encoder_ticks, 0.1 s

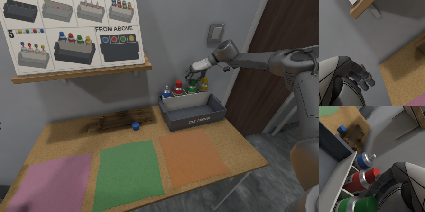R joints 88 69 -108 54 -15 57 71, 770 -407 181, 34 -2 -94, 20 98 6, 29, tips 15 29 134, 26 73 135, 7 75 136, -11 68 131. L joints 106 105 -92 123 -100 71 -131, 488 397 249, -3 14 -99, -99 -15 1, 69, tips 12 -8 134, 25 -93 135, 6 -93 135, -11 -94 131. Torso joints 604. Base. Head -15 38. Camera 139 -23 546, 76 -20 -62, -26 -97 0
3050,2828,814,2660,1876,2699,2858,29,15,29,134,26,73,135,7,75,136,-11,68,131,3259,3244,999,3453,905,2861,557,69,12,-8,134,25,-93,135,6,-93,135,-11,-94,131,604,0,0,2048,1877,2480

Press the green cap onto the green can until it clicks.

3051,2828,814,2661,1875,2699,2859,14,19,64,120,23,53,128,6,62,131,-11,68,131,3258,3244,999,3453,905,2860,557,69,12,-8,134,25,-93,135,6,-93,135,-11,-94,131,604,0,0,2048,1877,2480
